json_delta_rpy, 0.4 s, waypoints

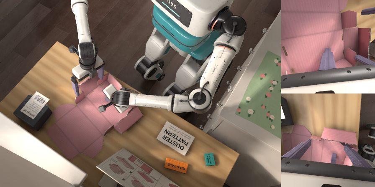R 553 -84 88, 15 2 -99, -99 1 -15, 127. L 519 3 15, 0 -47 -88, 0 -88 47, 0. Base. Camera 786 477 1338, -28 -27 -92, -73 68 2

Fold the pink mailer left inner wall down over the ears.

{"right": {"position": {"x": 28.0, "y": -1.5, "z": -9.4}, "rotation": {"roll": -0.2, "pitch": 7.4, "yaw": 0.0}}, "left": {"position": {"x": 0.0, "y": -1.8, "z": -15.9}, "rotation": {"roll": 0.4, "pitch": 0.2, "yaw": 0.0}}, "base": {"forward": -0.1, "left": 0.1, "turn_left": 0.0}}
